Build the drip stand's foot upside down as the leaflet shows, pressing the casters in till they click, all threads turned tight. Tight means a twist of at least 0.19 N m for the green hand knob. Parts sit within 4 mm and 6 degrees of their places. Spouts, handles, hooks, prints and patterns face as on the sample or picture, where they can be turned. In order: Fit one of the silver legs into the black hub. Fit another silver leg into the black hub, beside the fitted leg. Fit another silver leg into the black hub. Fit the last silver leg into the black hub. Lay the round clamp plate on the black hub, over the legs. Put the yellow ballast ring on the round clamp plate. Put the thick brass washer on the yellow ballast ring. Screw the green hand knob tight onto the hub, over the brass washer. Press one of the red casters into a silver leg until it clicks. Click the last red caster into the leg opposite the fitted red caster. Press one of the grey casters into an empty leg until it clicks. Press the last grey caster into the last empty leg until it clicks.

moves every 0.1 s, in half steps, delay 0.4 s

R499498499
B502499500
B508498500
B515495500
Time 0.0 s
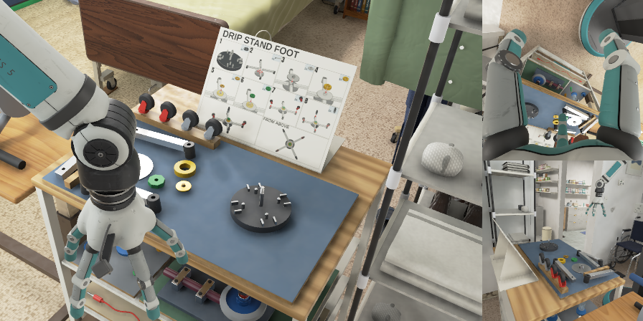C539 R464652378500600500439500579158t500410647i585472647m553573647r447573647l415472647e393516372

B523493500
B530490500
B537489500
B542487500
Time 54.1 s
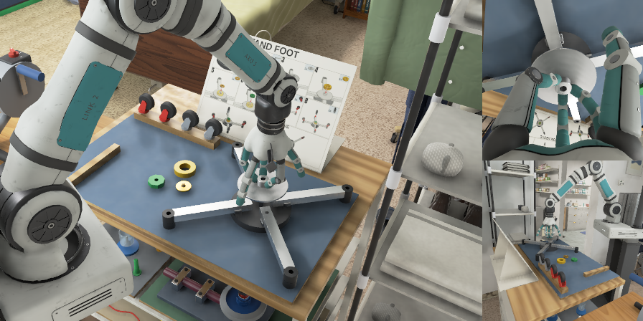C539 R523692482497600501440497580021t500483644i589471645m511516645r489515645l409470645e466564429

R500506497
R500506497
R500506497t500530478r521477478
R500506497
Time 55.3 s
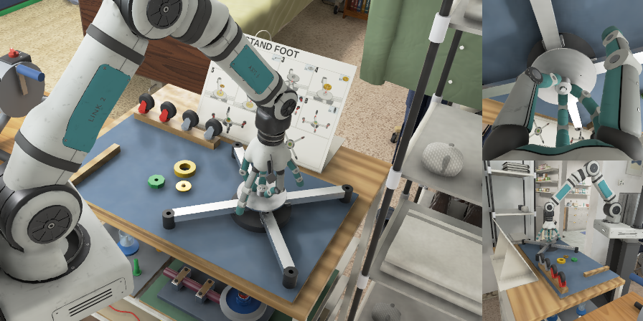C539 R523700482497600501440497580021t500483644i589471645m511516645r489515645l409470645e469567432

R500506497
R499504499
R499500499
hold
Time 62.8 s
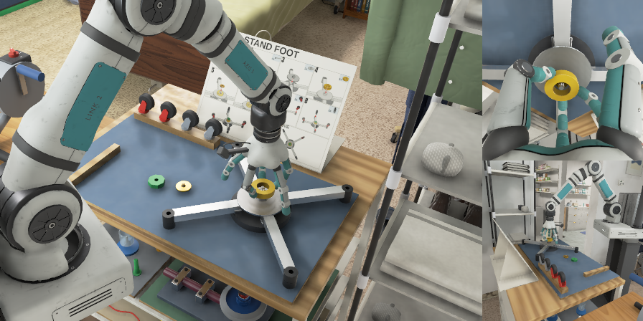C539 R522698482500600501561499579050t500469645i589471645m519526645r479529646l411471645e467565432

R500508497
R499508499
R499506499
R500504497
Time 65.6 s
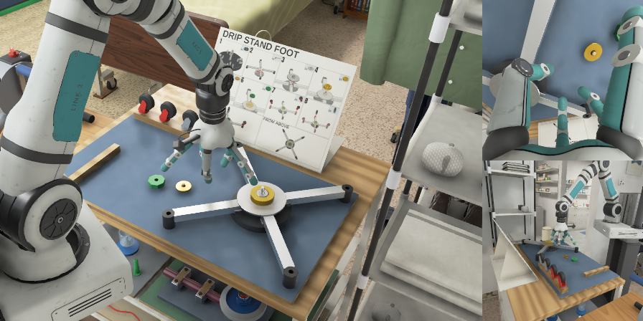C539 R483698496500600500503500600057t500464647i611464631m521530647r478530646l389464631e450560435

R494504500i502499498
Ri502499498
hold
R499498499i504499496
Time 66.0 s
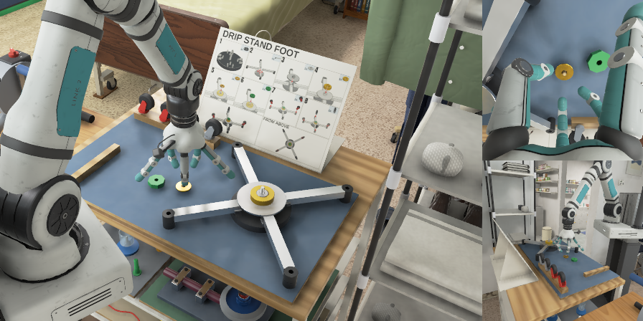C539 R474704500500600500488500599057t500464647i609465633m521530647r478530646l387463629e448562440

R499500499r501500500
R500504497t500501500m500499500
R499510496499500499500r501499500
R497524497
R499534499
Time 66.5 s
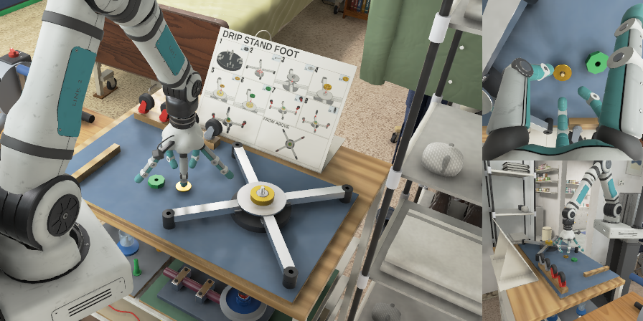C539 R474704500499600501488499599057t500464647i608465633m521530647r478530646l387463629e448562440

R500536497
R500532497t500502500m498498500r501499500
R499522499t500506500m496495500r503496500
R499512499t500509500m495493500r505493500
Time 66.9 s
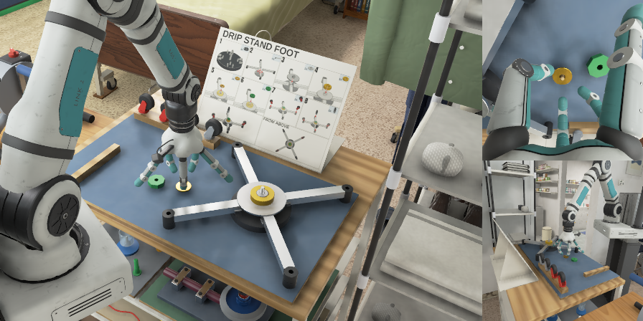C539 R474709500500600500488500599055t500464647i608465633m521529647r479529646l387463629e449565444

R500504497t500511500m494491500r506491500
Rt500510500m493491500r507491500
Rt500502499m499499499r500499499
Rt500505496i502499498m497497497r502497497l502501502
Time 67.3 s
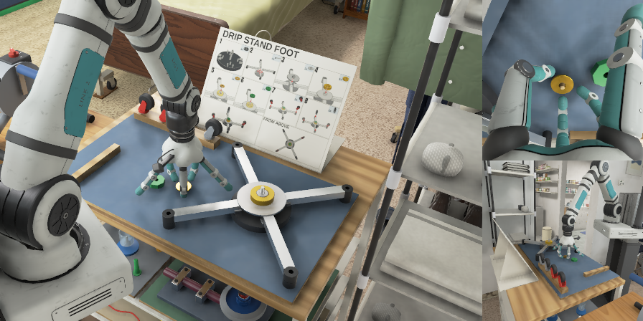C539 R474715500500600500488500599043t500471647i608465633m518524647r482525646l387463629e450567447

Rt500510493i499500501m495493494r505493494l505502505
Rt500512494i496501503m494491495r506492495l507503506
R499492499i495502504m494490495r507491495l507502506
R500480497t500511495i495502504r506491496l506502505
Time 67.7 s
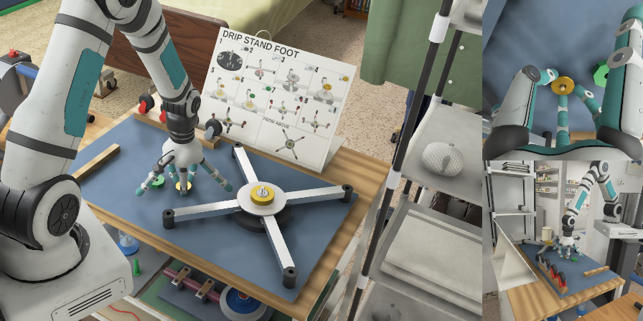C539 R474715500500600500488500599037t500474646i608465633m515521647r484522646l388463630e450568447

R500458497i494502504m494491496r506492496l506502505
R507436496t500508497i494502504m496495498r504495498
R520422489
R543418482i495502503m496494497
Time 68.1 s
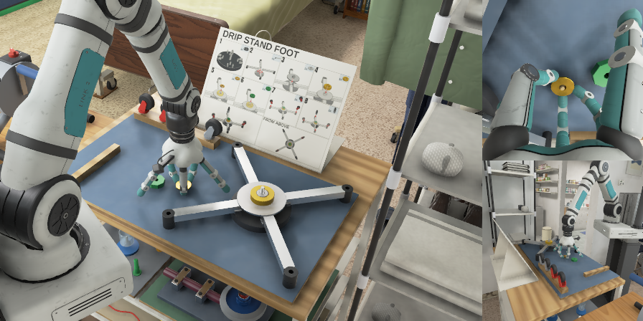C539 R474713500500600500488500599034t500476645i604466637m515520646r485521645l395466636e450567446

R572422471t500509496m495493496r504493497l501500501
R595436464t500510495i496501502m495491495r505492496
R608460460t500511494i497501502m494491495r506491495
R612480459t500512494i497501501
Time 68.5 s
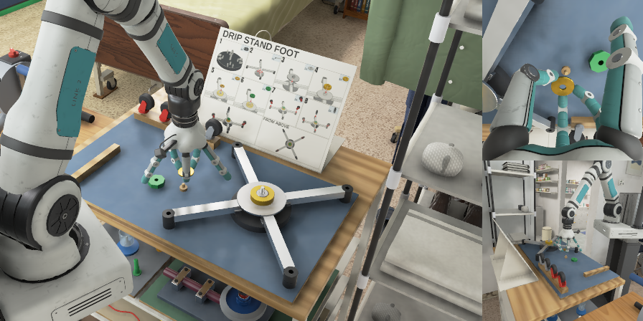C539 R480696497500600500488500599035t500476646i597469642m515521646r485522646l400468640e448560436

R612496459i497501501
R606508459r506492496
R592522464i497501501
R572528471
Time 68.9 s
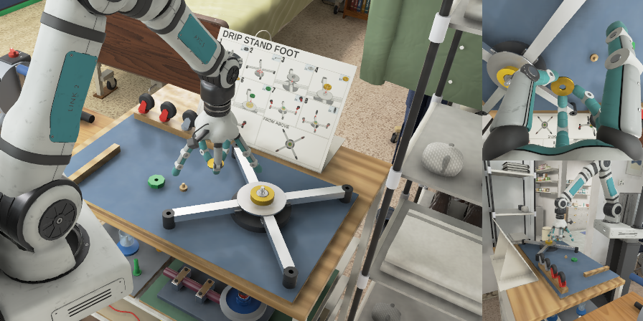C539 R500689490499600500488500599034t500476645i593470644m514521646r484521645l402468641e454558430

R543524482
R520514489t500511495m495491496
R507504496t500509496m496492497r505493497
Rt500507497m497494498r504495498
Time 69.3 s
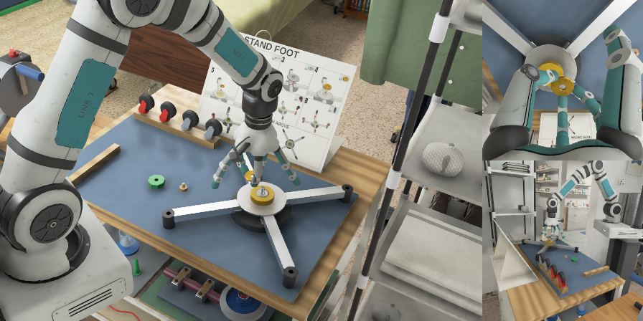C539 R520693483499600500488500599034t500476645i590471645m514521646r485521645l402468641e464563430

Rm497494497
hold
Rr504494497
R499500496
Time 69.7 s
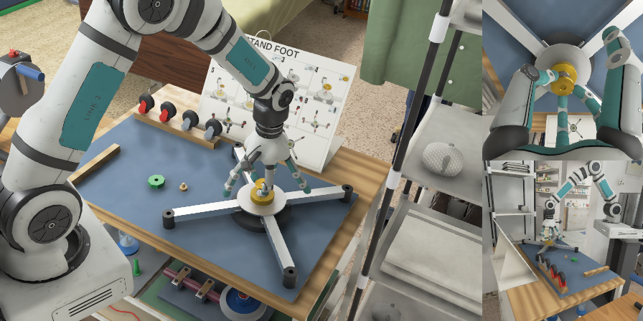C539 R523695482500600500488500599035t500476646i589471645m515521646r485521646l402468641e466565431

R497504494
R499506496
R500508497
R500510497
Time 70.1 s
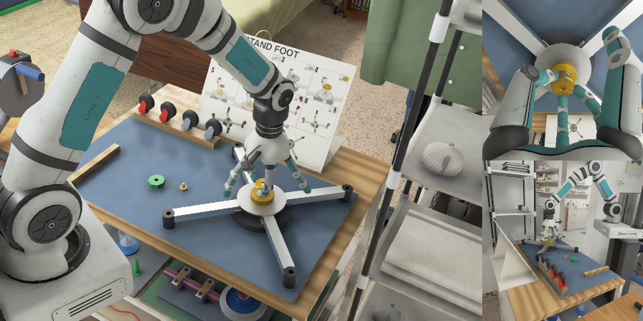C539 R523695482500600500488500599035t500475646i589471645m515521646r485521646l402468641e466565431

R500510497
R499510499
R499508499
R500506497
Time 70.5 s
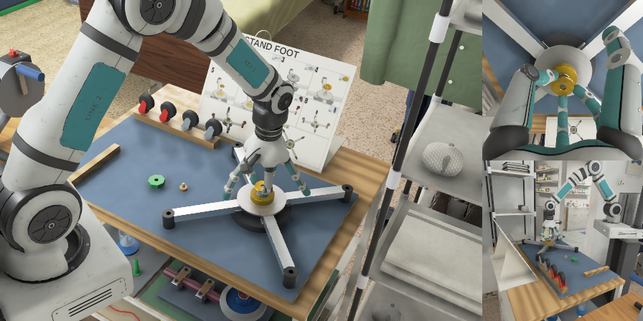C539 R523698482500600500488500599035t500475646i589471645m515520646r485521646l402468641e467565431

hold
hold
hold
Rt500503499m498497499r502497499l499500500
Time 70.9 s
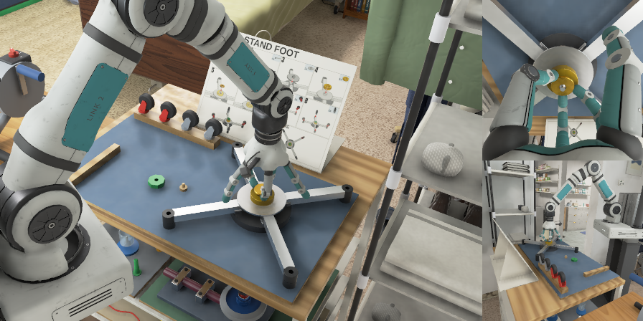C539 R523700482500600500488500599035t500475646i589471645m515520646r485521646l402468641e468566432

R500498497t500499500m500500501r500500501
R500496497m500501500r500501500
R497494497m501501500r499501500
R497488497t500500499l501500501
R494482500t500501499m500499499r500499499l500500501
R479484503499496501500t500497500m502502500r499502500l501500501
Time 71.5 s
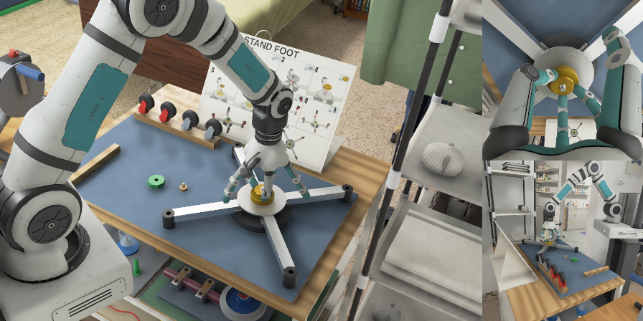C539 R523699482500600500488500599037t500474646i589471645m516521647r484522646l402468641e468566432

R456488511499490501500t500492501i510497495m504506500r496506500l494498496
R426492523500482500500i513496492r496506501
R401496529503476500500i513496492l489497491
R386498533501474501500t500498500i513496491l492497493
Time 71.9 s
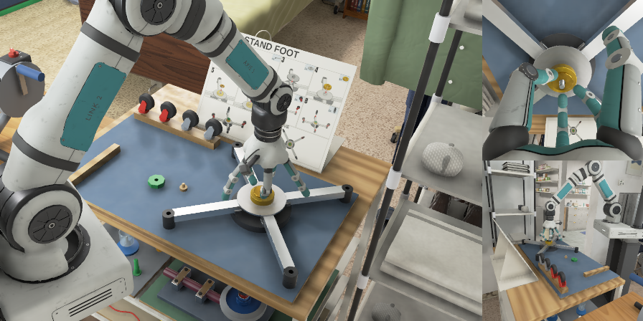C539 R521697482500600500487500599038t500474645i589471645m516521646r484522646l402468641e466565431

R381498534500472500500t500499500l494498495
R380498535500472500500t500499500i507497494l495498496
R380498535501472501500i506498495m500501500
R381502534501472501500
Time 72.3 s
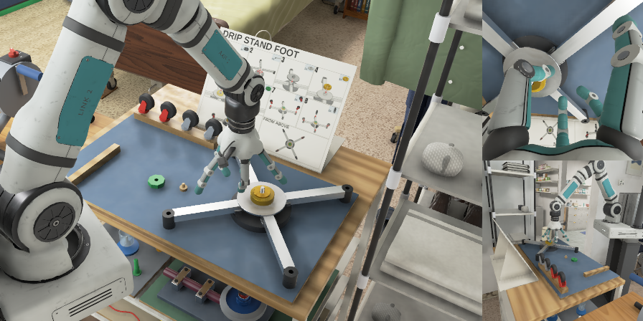C539 R501696488500600500471500596052t500466646i603467637m520527646r480528647l396466637e457561432

R383508533501474501500l496499496
R394522530500476503500l496499496
R413532524500480503500
R446528515501488501500l498499498
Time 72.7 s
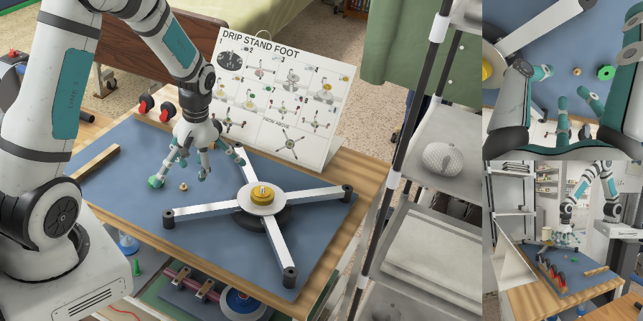C539 R476696496500600500452500588053t500465646i612464630m520528646r480528647l392465633e446558434

R473518506501494501500
R490508501
Rl496499496
hold
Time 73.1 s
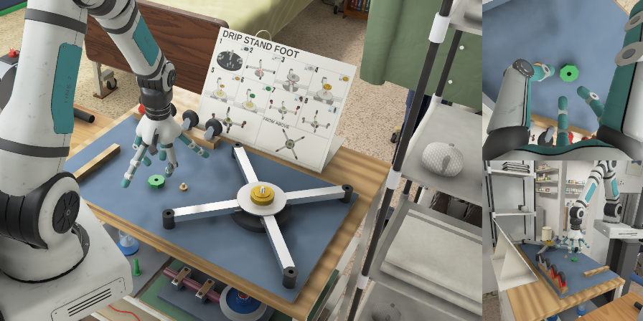C539 R457702502500600499440500580053t500465646i613463629m520528646r480528647l391465633e440560440

hold
R500502497
R500510497
R500522497501498499500
R500532497
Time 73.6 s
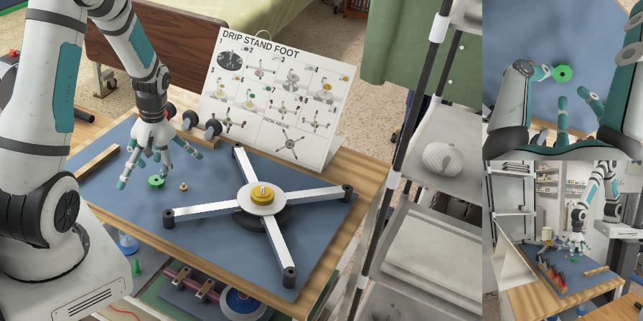C539 R456703503499600500439500579053t500465646i613463629m520528646r480528647l391465633e440561441

R499538496
R499536496t500501500m500499500r501498500
R499526499t500505500m498496500r503496500
R499514499t500508500m496494500r505493500
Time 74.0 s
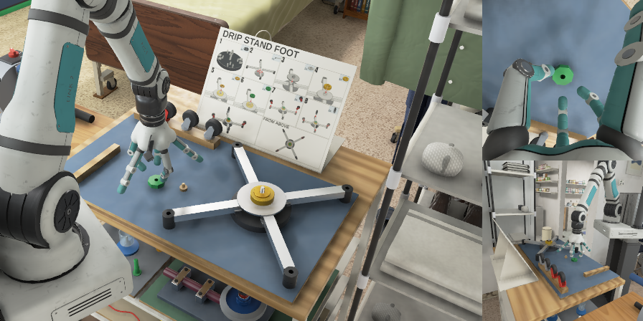C539 R456708503500600500438500579053t500465646i613463629m520528646r480528647l391465633e441563444

R500506497t500511500m494492500r506491500
Rt500505500m496495500r503496500
Rt500498500r500500499
R500498497t500515492i498501502m493490494r508488493l497499497
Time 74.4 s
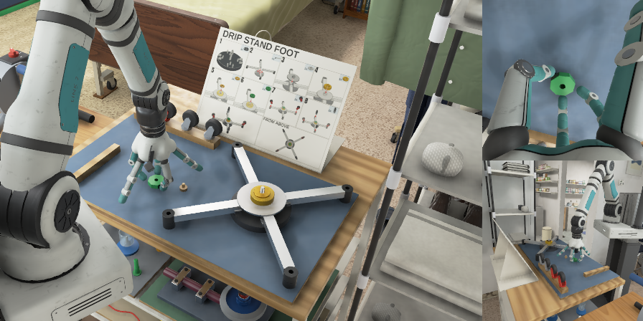C539 R456714503500600500438500579046t500469647i613463629m519525646r482525647l391465633e442566448

R506492495500496500500t500529483i494502505m486481487r516478485l500500499
R517482492500490500500t500531481m485480486r517477485l503501503
R542458486500476500500t500528483i494502505m487481487r515479486l505502504
R566434477500462500500i494502505l505501503
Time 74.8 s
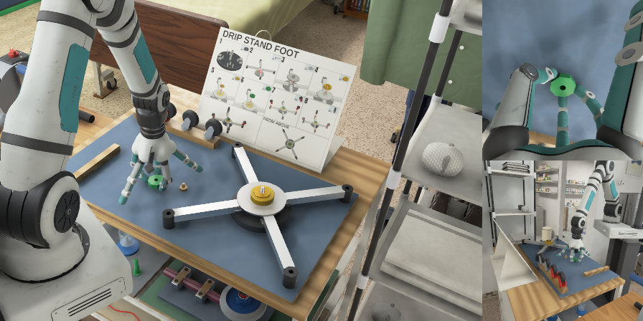C539 R456714502500600500438500579039t500472647i613463629m516522647r484522646l392465633e442566448

R589418469501448499500t500529482i494502505m486479486r516477485l504501503
R603412464500440500500t500532479i494502504m484476483r518474482l505502504
R609410464500436500500t500535475i494502504m482474480r519472479l506502504
R609414464500436500500t500536474i493502504m481473479r520471478l502501502
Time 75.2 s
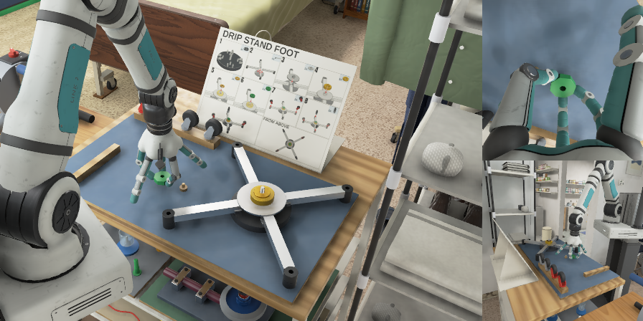C539 R464706500500600500426500567036t500474646i606466635m515522646r485522646l397467638e444562442

R609434464500436497500i493502504
R609460464499434499500i493502504l501500500
R609490464499434499500i494502503l501500500
R607516466499436499500
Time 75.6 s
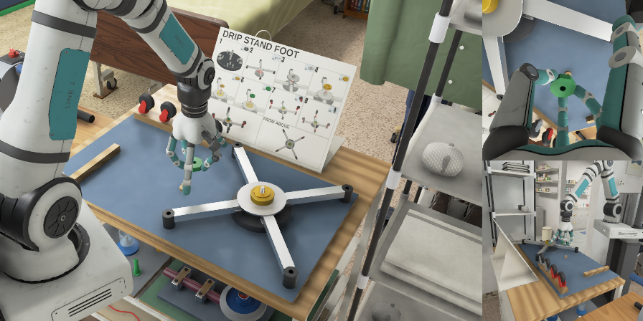C539 R487688493499600501404499528036t500475645i599468640m515522646r485522646l403469642e448556428

R596536468500444497500i496501502m482472479l503501502
R580544472501452499500l504501502
R550534481501468499500
R526518490500484497500
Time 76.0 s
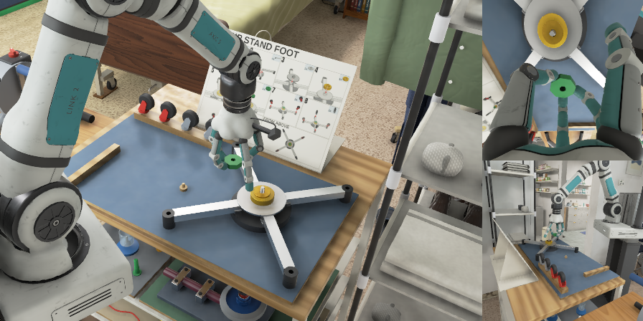C539 R513686485499600500403499475036t500475645i591470644m515522646r485522646l403469641e457558427

R509506495500494497500r519470478l502501501
Rt500531479i499501500m484476483r517474482l504501502
R499498499500500500500t500526484m487479487r514478486
hold
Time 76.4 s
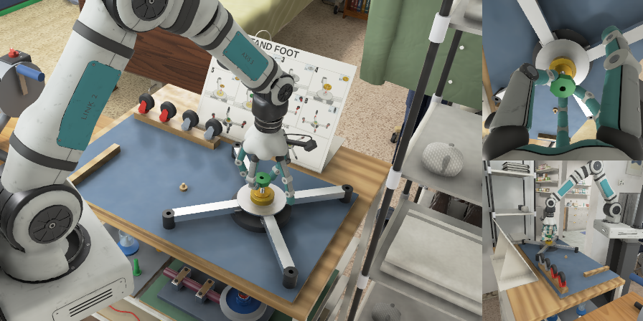C539 R522692482499600500410500457036t500475645i589471645m515521646r485522646l407470644e465563429

Ri501500500
hold
R500500497
R499502499
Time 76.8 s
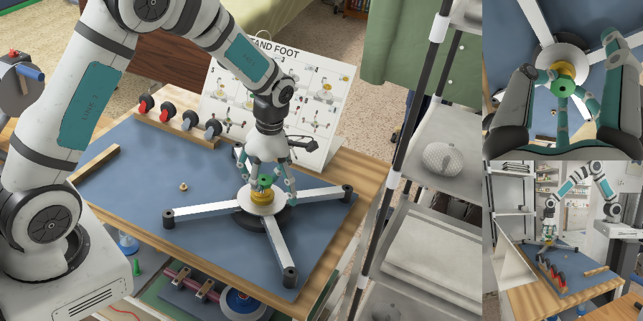C539 R523692482500600500410500456036t500474646i588472645m515521646r485522646l411471645e465563430

R499504499
R499508499501500499500
R500510497
R499510496
R500508497
R499506499
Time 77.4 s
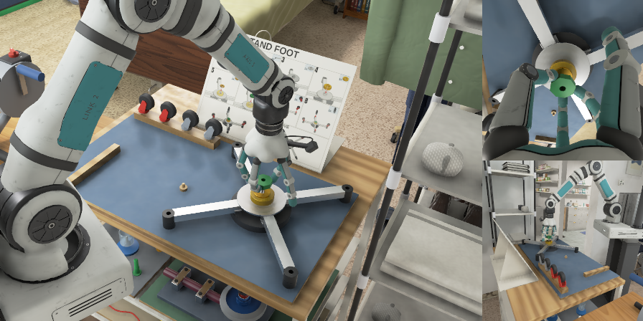C539 R523693482500600500410500456036t500474646i589471646m515521646r485522646l411471645e466564430

hold
hold
R500498497500544500500m487479487r513478487
R500498497500588500500t500522489m490483490r510481490
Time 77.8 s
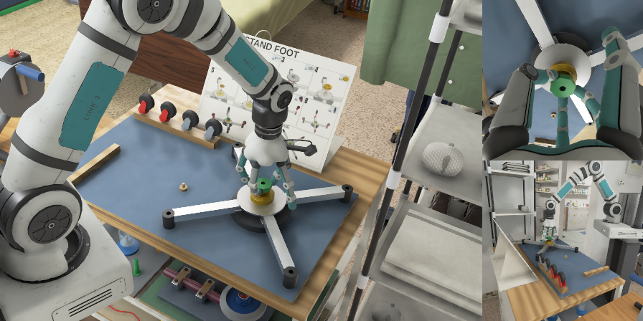C539 R523696482500600501410500456036t500474646i589472646m515521646r485522646l411471645e467565431

R500498497500606500500t500518491m492486492r508484492
R500498497500606500500t500517492
R500498497500606500500m493487493
R500498497501608501500t500516493m494488494r507486494
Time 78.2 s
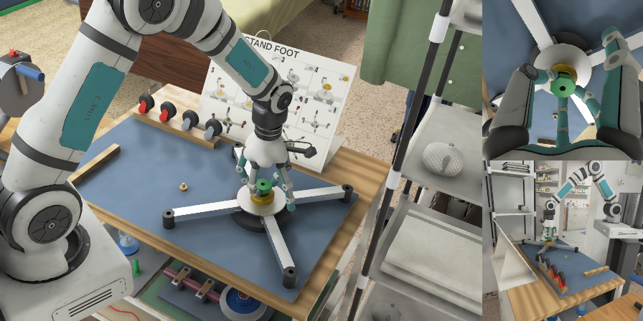C539 R523696482500600500401500486036t500474646i589472646m516521646r485522646l411471645e467565431

R500500497501608501500t500515493m494489494r506487494
R500500497500606500500
R499500499500606500500t500514494m494490495
R499500499500608500500r505488495
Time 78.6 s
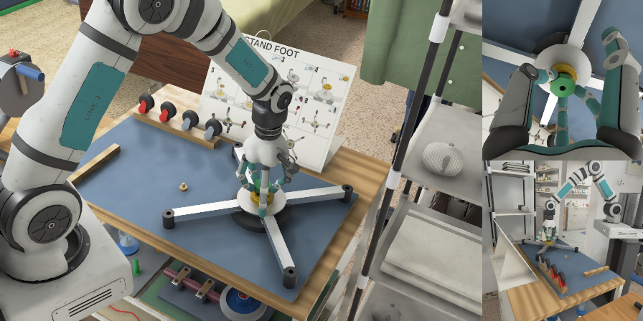C539 R523696482500600500414500552037t500473646i589472646m516521646r485521646l411471645e467565431

R500498497501608501500
R500500497501608501500t500514494m495491495
R500500497501608501500t500513494
R499500499500606500500
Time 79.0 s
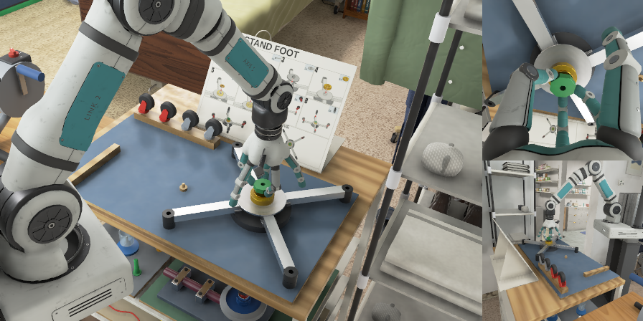C539 R523696482500600500476500597037t500473646i589472646m516521646r484521646l411471645e467565431

R499500499500606500500
R499498499501608501500
R499500499503608500500
R499500499501606499500
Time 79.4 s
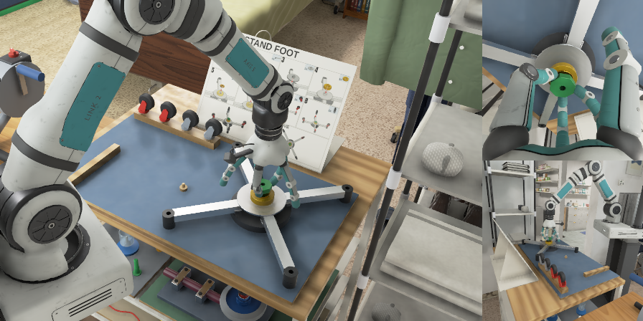C539 R523696482500600500560500580037t500473647i589472646m516521646r484521647l411471645e467565431

R499498499500606500500
R499500499501608501500
R499500499501608501500
R499498499500608500500
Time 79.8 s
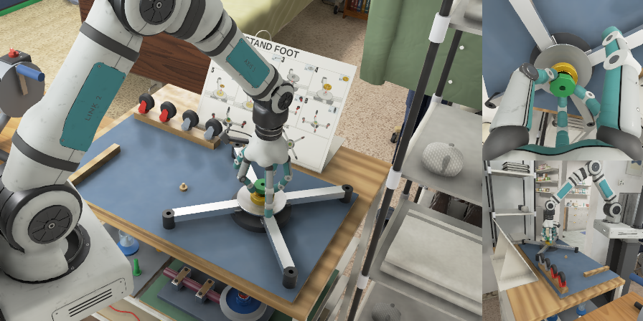C539 R523696482500600500599499513037t500473646i589472646m516521646r484521647l411471645e467565431

R499500499500606500500
R499500499501606499500
R499498499501608499500
R499498499500608500500
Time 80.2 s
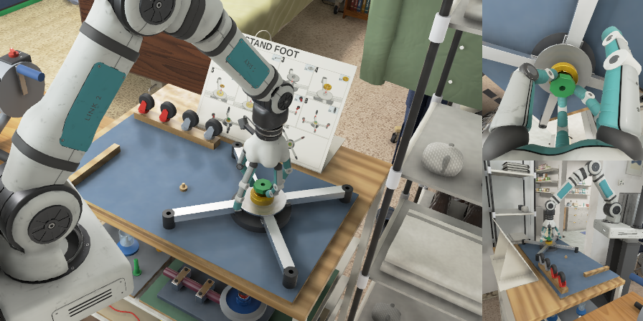C539 R523696482500600500585500447037t500473646i589472646m516522646r484522647l411471645e467565431

R500500500500608500500t500512495m496491496r505489495
R500500500500606500500t500505498m498496498r502495498
R499500499501606499500t500499500m499500500r499500500
R500500497501552499500m500501500r499500500
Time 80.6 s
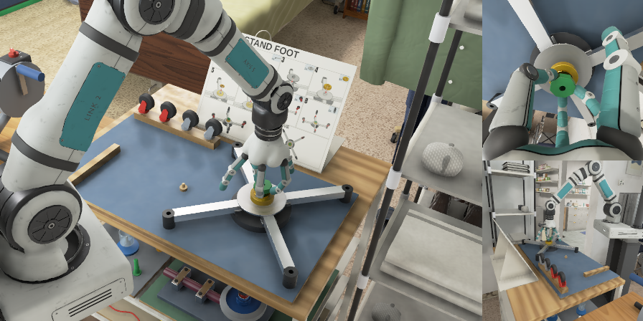C539 R523696482500600500522500402038t500473646i589472646m516522646r484522647l411471645e467565431

R500500497500468500500t500499500r499500500
R499500499500410500500t500499500m501501500r499500500
R500498500500394500500t500498500m502501500r499502500
R500496497500392500500t500494500i504498498m504504500r496506500l496499498
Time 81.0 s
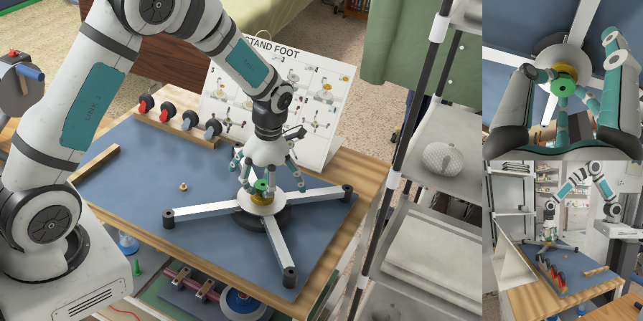C539 R522696482500600500450501413040t500472647i589472646m517522646r484523647l411471645e467565431

R500498497500392500500t500494500i513495492m505505500r496507499l487496492
R500498497501392499500i513495492m503505500r497505499l483495490
R500498497501392499500i513496492m501502500r499502500l484495489
R500498497500392500500i512496491l488496491
